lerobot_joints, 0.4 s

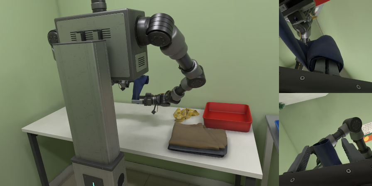R joints 48 20 -106 70 13 51 50, 412 48 202, -22 97 5, -98 -22 0, 74. L joints 11 11 -7 105 -70 0 171, 457 16 330, 22 -97 -5, 79 15 59, 4. Torso joints 932. Base. Camera -715 -499 636, 87 39 -30, 39 -92 -8
{"right_j1.pos": 48.0, "right_j2.pos": 20.2, "right_j3.pos": -106.5, "right_j4.pos": 69.7, "right_j5.pos": 12.6, "right_j6.pos": 51.4, "right_j7.pos": 50.3, "right_grip.pos": 67, "left_j1.pos": 11.2, "left_j2.pos": 10.9, "left_j3.pos": -7.2, "left_j4.pos": 105.0, "left_j5.pos": -70.3, "left_j6.pos": 0.2, "left_j7.pos": 171.1, "left_grip.pos": 4, "t1.pos": 931.7, "forward.pos": 0.0, "left.pos": 0.0, "turn_left.pos": 0.0}

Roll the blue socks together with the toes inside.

{"right_j1.pos": 48.0, "right_j2.pos": 20.1, "right_j3.pos": -106.5, "right_j4.pos": 69.6, "right_j5.pos": 12.6, "right_j6.pos": 51.5, "right_j7.pos": 50.3, "right_grip.pos": 11, "left_j1.pos": 11.2, "left_j2.pos": 10.9, "left_j3.pos": -7.2, "left_j4.pos": 105.0, "left_j5.pos": -70.3, "left_j6.pos": 0.2, "left_j7.pos": 171.2, "left_grip.pos": 0, "t1.pos": 931.7, "forward.pos": 0.1, "left.pos": 0.0, "turn_left.pos": 0.0}
